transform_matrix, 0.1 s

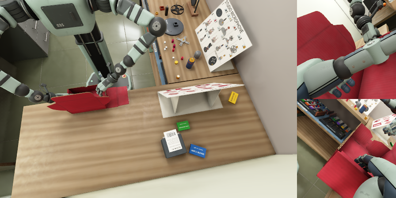R 377 -155 823, -17 6 -98, 6 100 5, 81, tips 13 -31 89, 18 110 89, 3 111 90, -11 111 88. L 400 73 909, 3 -37 -93, -56 76 -32, 45, tips 99 6 41, 18 -52 105, 3 -51 106, -15 -55 101. Base. Camera 830 279 1754, -36 8 -93, 19 98 2
right matrix: -0.984 0.064 -0.168 0.377 0.055 0.997 0.060 -0.155 0.172 0.050 -0.984 0.823; gripper: 0.081; thumb: 0.013 -0.031 0.089; index: 0.018 0.110 0.089; middle: 0.003 0.111 0.090; ring: -0.011 0.111 0.088
left matrix: -0.827 -0.562 0.026 0.400 -0.530 0.762 -0.371 0.073 0.189 -0.321 -0.928 0.909; gripper: 0.045; thumb: 0.099 0.006 0.041; index: 0.018 -0.052 0.105; middle: 0.003 -0.051 0.106; ring: -0.015 -0.055 0.101
base: 0.000 0.000 0.000

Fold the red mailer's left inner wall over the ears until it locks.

right matrix: -0.996 0.061 -0.071 0.385 0.060 0.998 0.014 -0.156 0.072 0.010 -0.997 0.820; thumb: 0.013 -0.032 0.089; index: 0.018 0.110 0.090
left matrix: -0.834 -0.549 0.043 0.387 -0.528 0.774 -0.349 0.103 0.158 -0.314 -0.936 0.907; thumb: 0.098 0.007 0.041; index: 0.017 -0.052 0.105; middle: 0.003 -0.051 0.105
